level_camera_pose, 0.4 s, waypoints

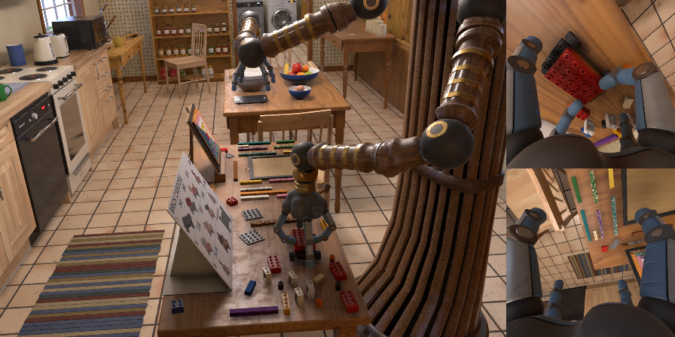R -17 524 2237, 0 100 0, -83 0 -56, 195, tips 0 -110 179, 109 0 179, 0 109 179, -109 0 179. L 123 789 1260, -1 100 -1, 100 1 4, 50, tips 0 34 161, 116 0 177, 0 -35 161, -115 0 177. Base. Camera 1598, -2 39 92, 100 4 0
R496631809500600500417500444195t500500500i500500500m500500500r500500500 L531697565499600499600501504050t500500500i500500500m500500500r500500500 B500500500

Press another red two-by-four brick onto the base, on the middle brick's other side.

R495631809500600500417500444195 L530698565499600499600501503034t500495500i501500500m500508499
